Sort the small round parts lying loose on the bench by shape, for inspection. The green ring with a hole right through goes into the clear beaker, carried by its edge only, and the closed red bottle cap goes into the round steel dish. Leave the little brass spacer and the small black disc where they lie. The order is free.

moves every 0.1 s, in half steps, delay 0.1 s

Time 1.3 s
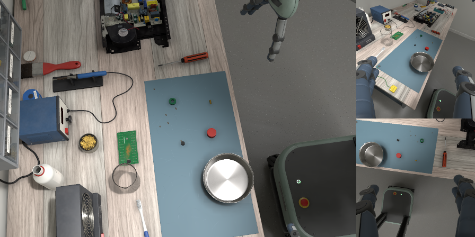C568 R551693384470594486469504595126t500425646i512574647m488574647e591647388 L546707255459552575583487555126t500575645i512426647m488426647e591677224

R500498500 L500498500
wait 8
R498502499t500501500i500499500m500499500
R489514485t500512500i500488500m500488500
R478528469500498503500
R468546456501498506500t500511499i500489499m500489499
R462560447502496507500t500507499i500490499m500490499
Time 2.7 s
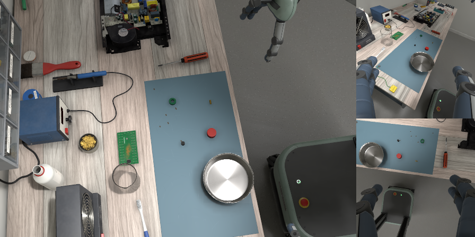C568 R549696382469594486468504595110t500436646i512563647m488563647e590650385 L546707255459552575583487555126t500575645i512426647m488426647e591677224

R460570446503496510500t500506500i500489500m500489500
R461576444505494511500t500506500i500488500m500488500
R465580447505494511500t500506500i500488499m500488499
R465582450503494512500t500507500i500488495m500488495
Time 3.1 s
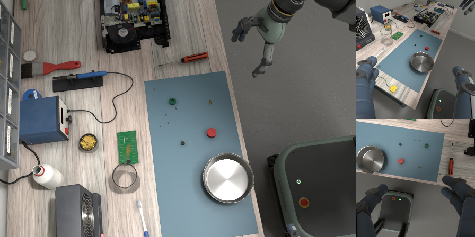C568 R544705374466593487466501594093t500442646i512552647m488552647e588657380 L546707255459552575583487555126t500575645i512426647m488426647e591677224

R465582450503494512500t500508500i500488490m500488490
R467584451505494514500t500509500i500487485m500487485
R467584454505494514500t500509497i500489489m500489489
R467584454505494514500t500509493i500491493m500491493
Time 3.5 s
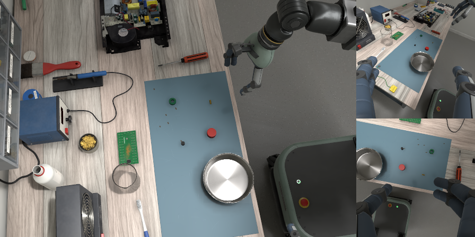C568 R537720365460591488463496593064t500452646i512533635m488533635e586672371 L546707255459552575583487555126t500575645i512426647m488426647e591677224

R469584455505494514500t500509490i500497498m500497498
R469586455506494512500t500512486i500497499m500497499
R470588456505494511500t500511490
R470588456505494511500t500507497i500498499m500498499
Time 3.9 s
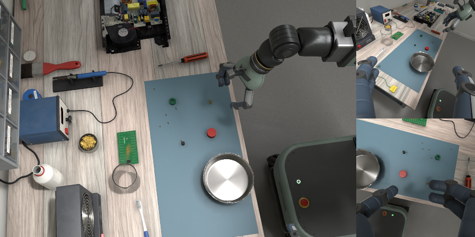C568 R533732358454588489461491591047t500464636i512528631m488528631e585681367 L546707255459552575583487555126t500575645i512426647m488426647e591677224

R469588458505496511500t500503503i500493498m500493498
R471588459503496510500t500497502i500500501m500500501
R471588459502496507500t500500498i500501501m500501501
R472588460i500503501m500503501
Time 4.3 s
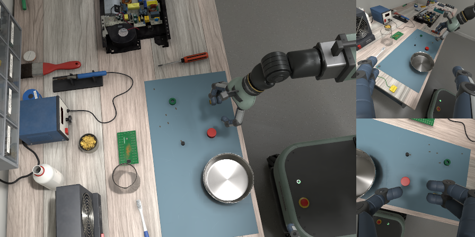C568 R527748351449586490459486590038t500469633i512525630m488525630e582696359 L546707255459552575583487555126t500575645i512426647m488426647e591677224

R474580464502498504500t500502497
R480566470t500503498i500500499m500500499
R487544481t500501499i500501500m500501500
Rt500501500
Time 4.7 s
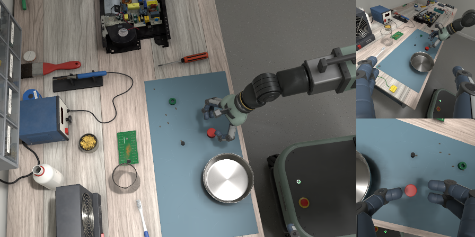C568 R523761345448585490458484589038t500472629i512526630m488526630e579705355 L546707255459552575583487555126t500575645i512426647m488426647e591677224

hold
hold
hold
hold
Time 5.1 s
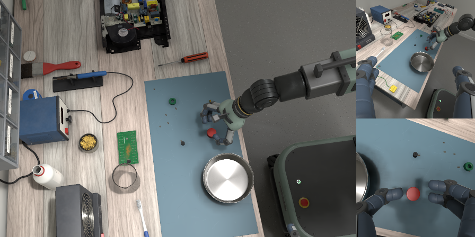C568 R523763344448585490458484589038t500472629i512527631m488527631e579706355 L546707255459552575583487555126t500575645i512426647m488426647e591677224

R500514500
R500530500
R500540500
R499542502
R499540502
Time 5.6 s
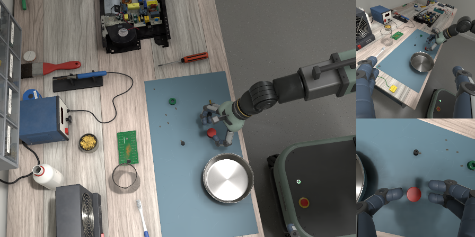C568 R523766344448585490458484589038t500472629i512527631m488527631e579709355 L546707255459552575583487555126t500575645i512426647m488426647e591677224

R500534500t500506500i500494500m500494500
R500526500t500501500i500499500m500499500
R500520500t500503499i500497499m500497499
Rt500503500i500495500m500495500
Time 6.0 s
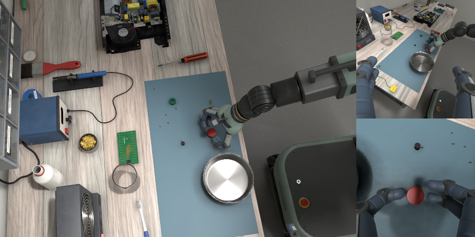C568 R523773344448585490458484589033t500475629i512525631m488525631e578715355 L546707255459552575583487555126t500575645i512426647m488426647e591677224

Rt500503500i500495500m500495500
Rt500503500i500495500m500495500
R502500501t500503500i500496500m500496500
Rt500498500i500499500m500499500
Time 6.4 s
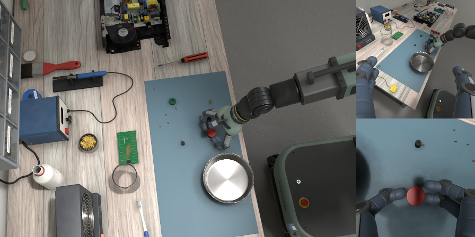C568 R522774344448585490458484589026t500477629i512520630m488520631e578715355 L546707255459552575583487555126t500575645i512426647m488426647e591677224

Rt500501499i500499499m500498499
Rt500503498i500498499m500496498
Rt500506497i500496498
Rt500505498
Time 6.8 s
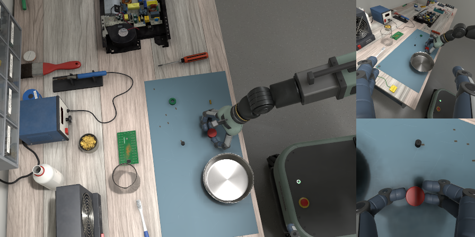C568 R523774344448585490458484589024t500478629i512518630m488519630e578715355 L546707255459552575583487555126t500575645i512426647m488426647e591677224

Rt500506498i500496499m500494498
Rm500493498
hold
Rt500506498i500498500m500492498
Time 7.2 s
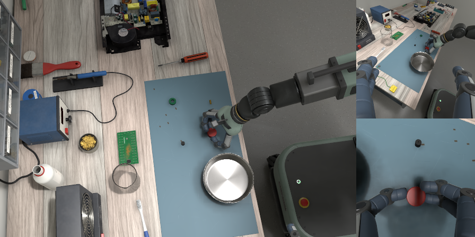C568 R523774344448585490458484589020t500479629i512514628m488520630e578715355 L546707255459552575583487555126t500575645i512426647m488426647e591677224

R500496500
Ri500498500
hold
hold
R500488500t500505498i500501501m500493498
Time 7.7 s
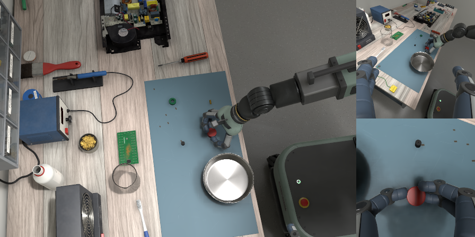C568 R523774344448585490458484589019t500480630i512512629m488520631e578715355 L546707255459552575583487555126t500575645i512426647m488426647e591677224

R500474497t500504498
R503456490t500503499i500502501m500494498
R505440476500496500500
R510430455500492500500t500502499
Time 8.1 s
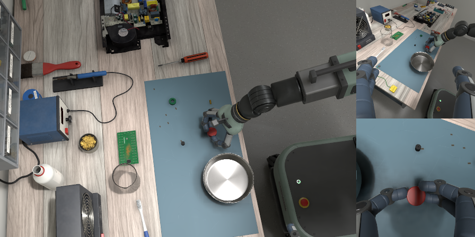C568 R523770343448585490458484589020t500479630i512513629m488520631e578713354 L546707255459552575583487555126t500575645i512426647m488426647e591677224

R514428433500488500500i500501500m500495498
R519436410500484500500
R522448392500480500500
R526464383500480500500t500503499m500494498
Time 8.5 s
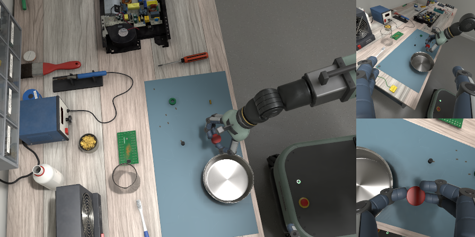C568 R526758330449585486451484586021t500479630i512514630m488519631e581702345 L546707255459552575583487555126t500575645i512426647m488426647e591677224

R525480382498480499500t500504498i500499500
R523498391498484499500
R520512405498488499500
R516522427
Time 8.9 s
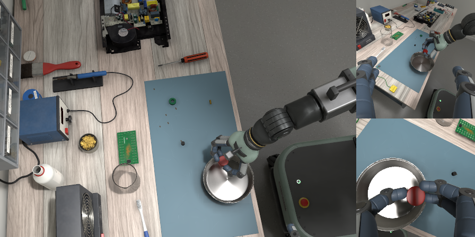C568 R530757312451585481443484581020t500479630i512513629m488519631e583701334 L546707255459552575583487555126t500575645i512426647m488426647e591677224

R512524449500496500500
R507518470
hold
Ri500501500
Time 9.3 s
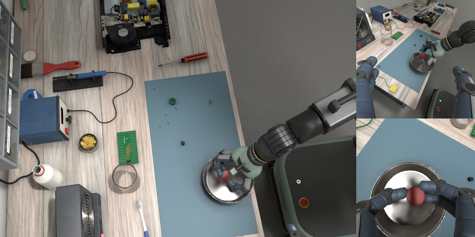C568 R531760306451585481442484580020t500479630i512513629m488519631e583704329 L546707255459552575583487555126t500575645i512426647m488426647e591677224

hold
hold
R502516501
R502532501i500499500
R500542500m500493497
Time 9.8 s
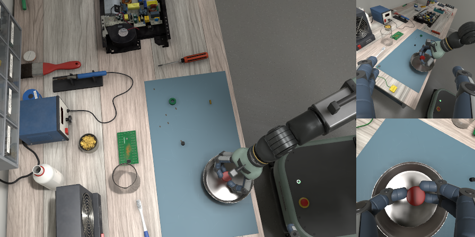C568 R532761305451585481442484580021t500479630i512514630m488519631e583706328 L546707255459552575583487555126t500575645i512426647m488426647e591677224

R500542500
R500538500
R499530502t500503499m500495498
R500520503t500501500m500498500
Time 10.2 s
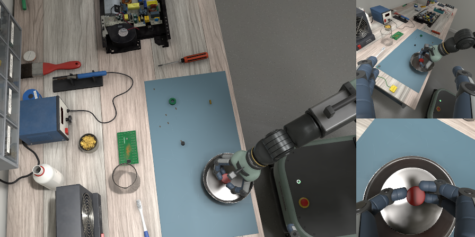C568 R531767305451585481442484580020t500479630i512513629m488519631e583710328 L546707255459552575583487555126t500575645i512426647m488426647e591677224

Rt500499500i500501500m500501500
R500504500t500497500i500504500m500503500
R500500500t500494500i500506500m500505499
Rt500492501i500511501m500507499
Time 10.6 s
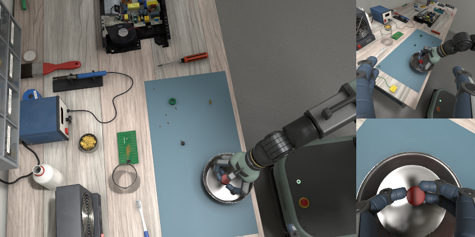C568 R531770305451585481442484580024t500477630i512515629m488521631e583712328 L546707255459552575583487555126t500575645i512426647m488426647e591677224

Rt500496500m500504500
Rt500500499m500502500
hold
R499496502i500502500
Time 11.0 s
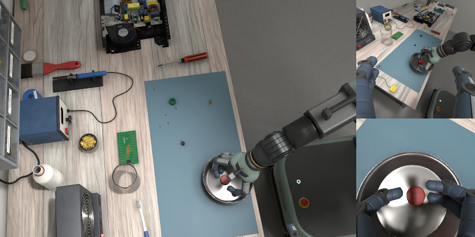C568 R531770305451585481442484580036t500472630i512524630m488526631e583712328 L546707255459552575583487555126t500575645i512426647m488426647e591677224

R499476504
R495456511
R481438533
R465432561t500501500m500499500
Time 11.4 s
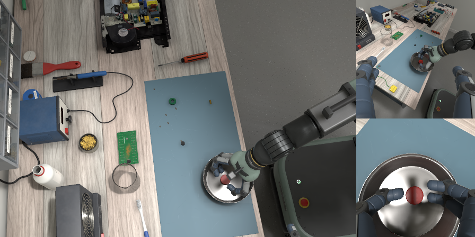C568 R531767306451585481442484580035t500473629i512525630m488526631e583710329 L546707255459552575583487555126t500575645i512426647m488426647e591677224

R449442589499504502500t500503499i500498499m500497499
R439458607499508502500t500501500i500499500m500499500
R435476616500514503500t500502499i500498499m500498499
R431486621500518503500t500499501i500500501m500501500
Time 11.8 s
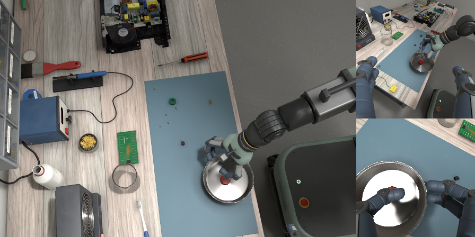C568 R523758320450585481444485581032t500475629i512525630m488524630e576702341 L546707255459552575583487555126t500575645i512426647m488426647e591677224

R432494624500522503500m500501500
R432500624500524503500m500500501
R431506621499526504500
R431510621499526504500
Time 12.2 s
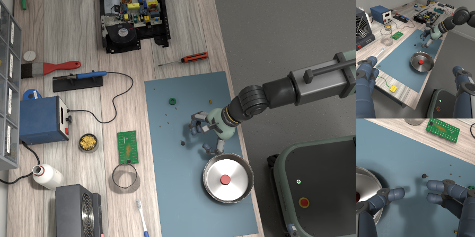C568 R511757339447584487453484587033t500474630i512525631m488525631e567703353 L546707255459552575583487555126t500575645i512426647m488426647e591677224

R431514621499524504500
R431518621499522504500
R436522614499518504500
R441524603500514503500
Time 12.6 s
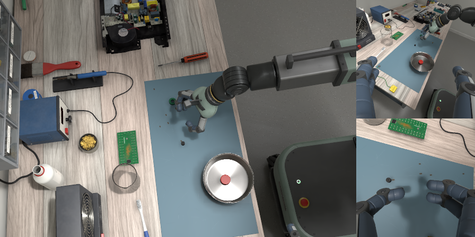C568 R501759355444583493464484592033t500474630i512525631m488524631e560705362 L546707255459552575583487555126t500575645i512426647m488426647e591677224

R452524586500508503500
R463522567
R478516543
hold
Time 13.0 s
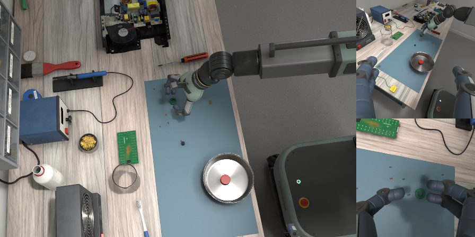C568 R492764371443582496470484594033t500474630i512525631m488524631e551709374 L546707255459552575583487555126t500575645i512426647m488426647e591677224

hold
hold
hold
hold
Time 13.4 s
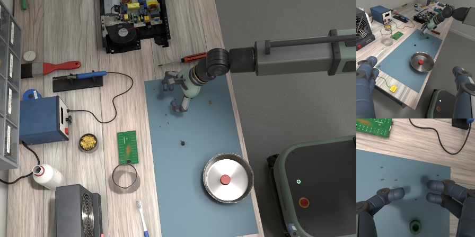C568 R491764373443582496470483594033t500474630i512525631m488524631e551710375 L546707255459552575583487555126t500575645i512426647m488426647e591677224

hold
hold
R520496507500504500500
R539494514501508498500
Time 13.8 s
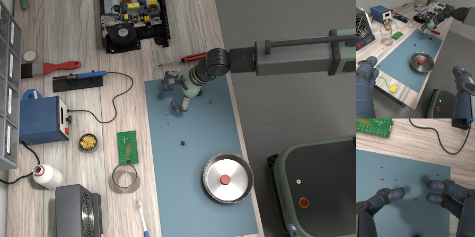C568 R491764373443582496470483594033t500474630i512525631m488524631e551710375 L546707255459552575583487555126t500575645i512426647m488426647e591677224

R562490523500514497500
R575490526500516497500
R573496526500514497500
R561506522501510498500
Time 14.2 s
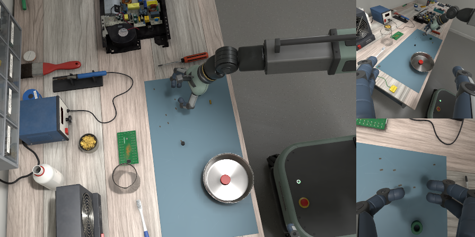C568 R501763376443583500477484596033t500474630i512525631m488524631e561708376 L546707255459552575583487555126t500575645i512426647m488426647e591677224

R541508515501506498500
hold
hold
hold
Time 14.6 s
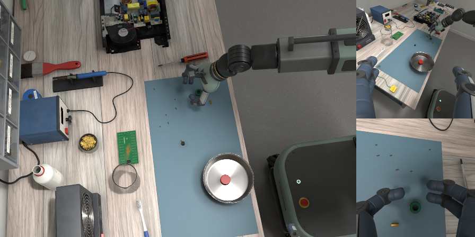C568 R507764379444583502480483596033t500474630i512525631m488524631e566709376 L546707255459552575583487555126t500575645i512426647m488426647e591677224

hold
hold
R511496505498502499500
R523496509
R532496514500504497500
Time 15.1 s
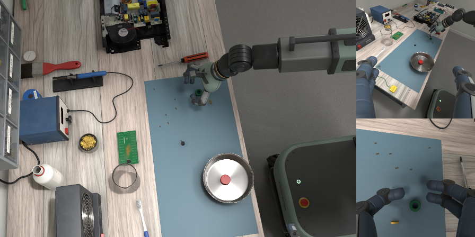C568 R509764380445583503480484597033t500474630i512525631m488524631e567708377 L546707255459552575583487555126t500575645i512426647m488426647e591677224

R533500512
R524502508
hold
R506500502
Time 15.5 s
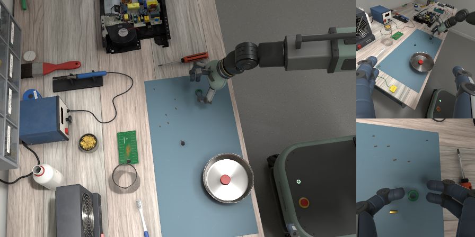C568 R513764381445584503481484597033t500474630i512525631m488524631e571708378 L546707255459552575583487555126t500575645i512426647m488426647e591677224

hold
hold
hold
R500516500
R500534500
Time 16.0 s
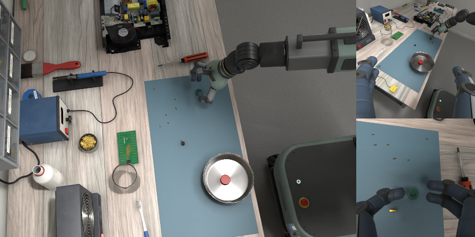C568 R513765381445584503481484597033t500474630i512525631m488524631e571709378 L546707255459552575583487555126t500575645i512426647m488426647e591677224

R500546500
R500544500t500505500i500495500m500494500
R500538500
R500528500t500505500i500495500
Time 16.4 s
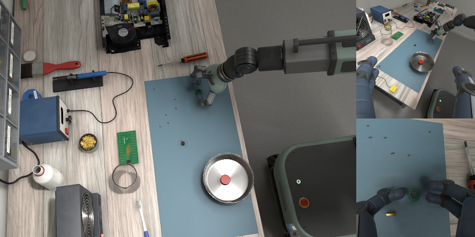C568 R513771381445584503481484597029t500476630i512523631m488522631e571713378 L546707255459552575583487555126t500575645i512426647m488426647e591677224

Rt500503500i500495500m500494500
R500508500t500502500i500495500m500494500
Rt500502500i500495500m500494500
Rt500498500i500495500m500499500
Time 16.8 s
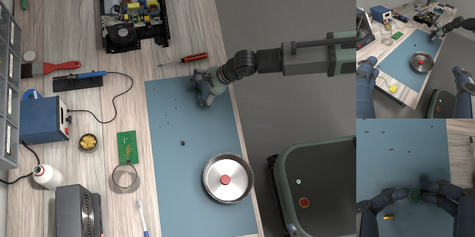C568 R513774381445584503481484597019t500480630i512516631m488516631e570716378 L546707255459552575583487555126t500575645i512426647m488426647e591677224

Ri500495500
Ri500495499m500500499
Ri500495500
Ri500495500
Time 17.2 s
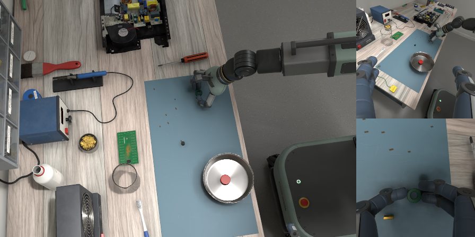C568 R513774381445584503481484597019t500478630i512512631m488516631e570716378 L546707255459552575583487555126t500575645i512426647m488426647e591677224

Ri500495500
Ri500495500
Rt500504499i500499499m500499500
Rt500507498i500499499m500497499
